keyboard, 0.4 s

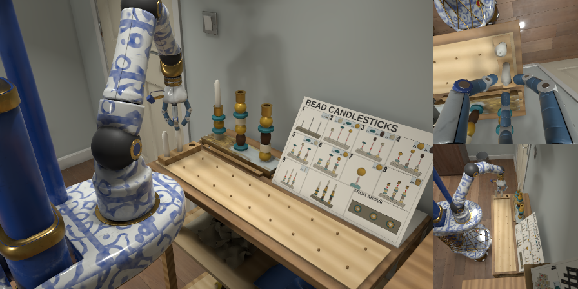R -162 543 1182, 0 100 0, -5 0 100, 33, tips 0 -25 147, 21 12 147, -21 12 147. Base. Camera 688, -2 47 88, 100 4 0

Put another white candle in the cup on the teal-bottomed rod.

> f46 x8 thumb 0 5 -2 index -5 -3 -2 middle 5 -2 -2
